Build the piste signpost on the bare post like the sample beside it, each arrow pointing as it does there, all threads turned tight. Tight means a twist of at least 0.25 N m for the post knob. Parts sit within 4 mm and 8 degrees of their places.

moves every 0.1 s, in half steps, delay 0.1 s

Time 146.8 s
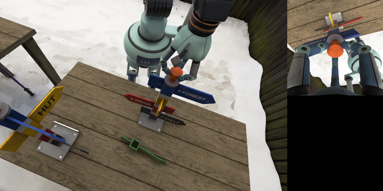C559 R537576319500600502464498593035t500475645i522512645m477513646e529485399

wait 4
R502496499
hold
hold
Rt500514495i481491491m519488491
Rt500500501i499500500m501500500
R502496499500498500500t500498500i502501500m498501500
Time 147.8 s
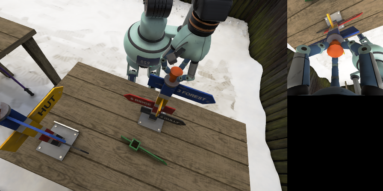C559 R537576319500600502469498595035t500475645i522513646m477513646e529485399

R502498499500492500500t500496500i503502500m497502500
R500500500500468500500t500496499i502501499m497501499
R500500500500438500500t500498500
R500500500499414498500t500499500i502501500m498501500
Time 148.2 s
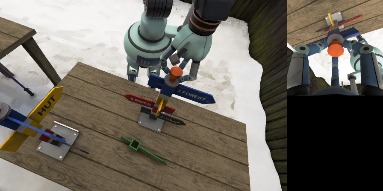C559 R538576319500600502459498591043t500471646i525515646m474515646e529485399

R500500500499400498500t500498501i503501501
R498500501499394498500t500497501i503502501m498501501
R500500500500392500500
R500500500500392500500t500498500
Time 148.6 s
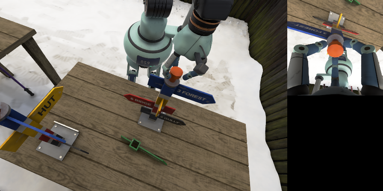C559 R537576319500600501409500542048t500469646i528516646m472516646e529485400

R500500500499392498500t500499500
R500500500501394497500
R500500500500392500500
R500500500500392500500
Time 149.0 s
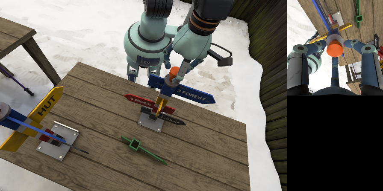C559 R537576319501600502407501463050t500467646i529517646m471516647e529485399

R500500500499392498500
R500500500499392498500
R500500500500394500500
R500500500500392500500
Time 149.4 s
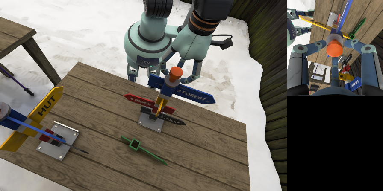C559 R537576319500600501463501407050t500467646i529517646m471516647e529485400

R500500500502392499500
R500500500501392497500
R500500500499392498500
R500500500499394498500
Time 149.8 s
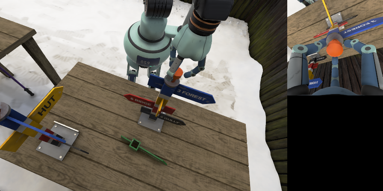C559 R538576319501600502543502410050t500467646i529517646m471516647e529485399

R500500500500392500500
R500500500500394500500
R500500500499392498500
R500500500499392498500
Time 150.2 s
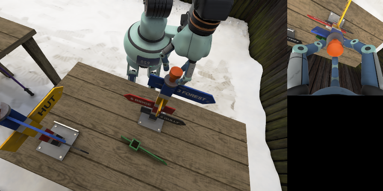C559 R537576319500600502595500469050t500467646i529517646m471516647e529485399

R500500500500394500500
R500500500500394500500
R500500500499392498500
R500500500499392498500
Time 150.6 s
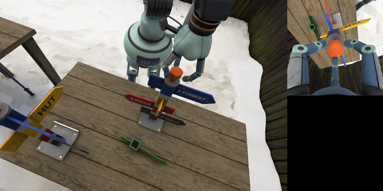C559 R537576319500600502588499547050t500467646i529517646m471516647e529485399

R500500500499396498500
R500500500500408500500
R500500500500424500500
R500500500500456500500
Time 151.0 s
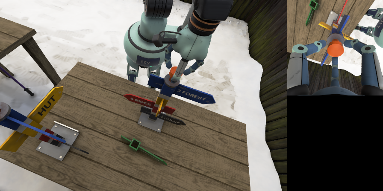C559 R537576319500600502530498596050t500467646i529517646m471516647e529485399

hold
hold
hold
hold
hold
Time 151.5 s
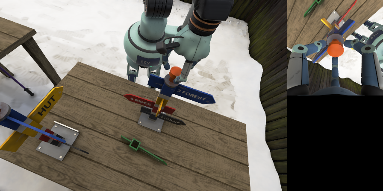C559 R537576319500600502511498599050t500467646i529517646m471516647e529485399

R500502500
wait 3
Rt500504500i496498500m505498500
hold
Rt500504500i496498500m505498500
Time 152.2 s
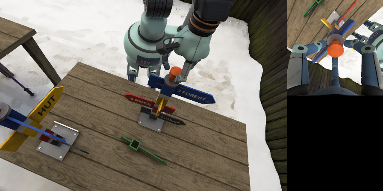C559 R537576319500600502511498599049t500468646i528516646m472516647e529485399

R500500500500506500500t500504500i496498500m504497500
R500500500500534500500t500504500i496498500m504497500
R500500500500564500500t500499500i499499500m501499499
R500500500500584500500t500511495i485491493m516490492
